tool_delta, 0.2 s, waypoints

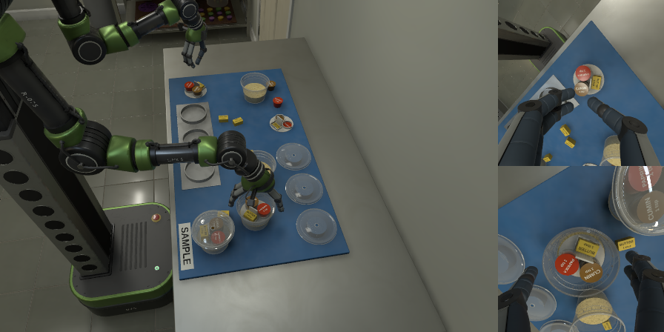R 38 885 567, -1 100 0, -98 -1 18, 126, tips 0 -74 145, 12 72 147, -12 72 147. L -197 836 1186, -15 97 -20, 59 25 77, 18, tips 0 18 146, 12 -17 147, -12 -18 147. Base. Camera 985, 1 78 63, 100 -2 0

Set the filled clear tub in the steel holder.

R500500511t500500500i500500500m500500500 L500500500500500500496t500497499i500503499m500503499 B500500500
